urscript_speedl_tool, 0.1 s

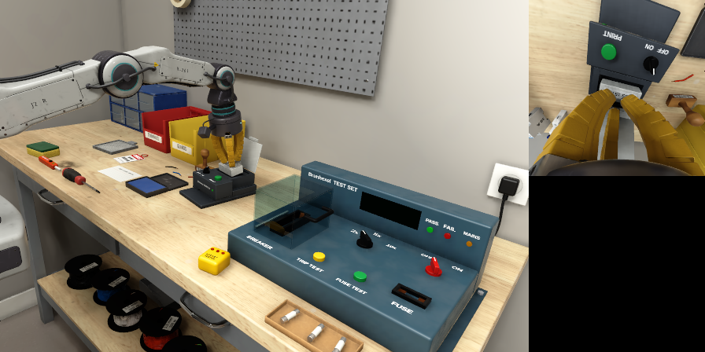R -73 373 1057, 14 98 13, -93 9 35, 11. Camera 463, 2 36 93, 100 -5 0

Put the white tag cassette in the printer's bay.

speedl(in_tool([0.009, 0.007, 0.050, 0.00, 0.00, 0.00]), a=5)
rq_move(233)
